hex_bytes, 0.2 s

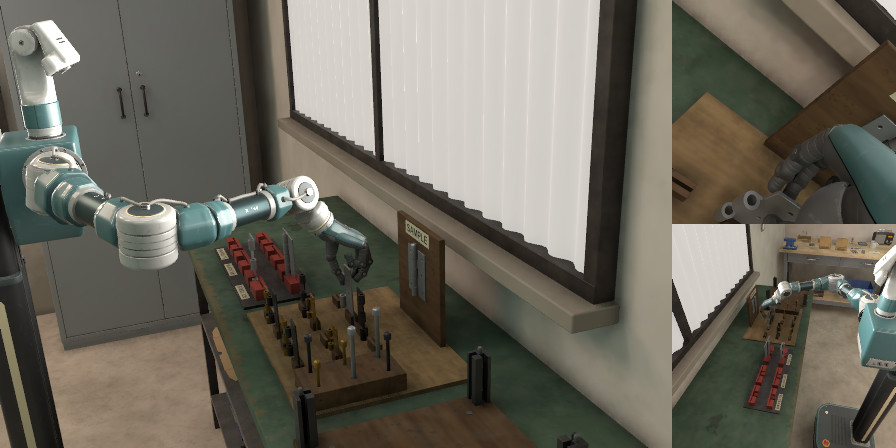R -8 596 1392, 1 100 -1, 95 0 32, 17, tips 15 31 124, 24 63 126, 6 63 125, -10 40 66, -21 39 60. Base. Camera 1490, -2 33 95, 100 6 0

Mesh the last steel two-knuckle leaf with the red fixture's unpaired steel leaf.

800800800800800800EB480083B80D8007BD8008007CB800800800800800800800800800800
